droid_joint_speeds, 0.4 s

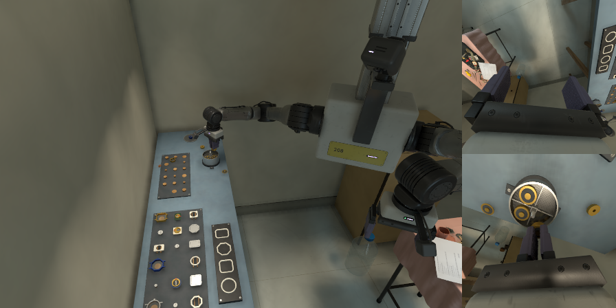R joints -61 29 79 116 69 -104 -8, 15 -648 89, 0 0 -100, -44 -90 0, 9. L joints 117 16 -100 71 -65 97 -125, 580 62 386, 0 0 -100, 0 -100 0, 94. Torso joints 338. Camera 1078 -129 914, -74 -30 -60, -36 93 -1

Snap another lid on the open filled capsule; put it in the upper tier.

[0.04, -0.01, -0.02, -0.01, -0.04, 0.00, -0.02, 0.92, 0.00, 0.00, 0.00, 0.00, 0.00, 0.00, 0.00, 0.00, -0.002]
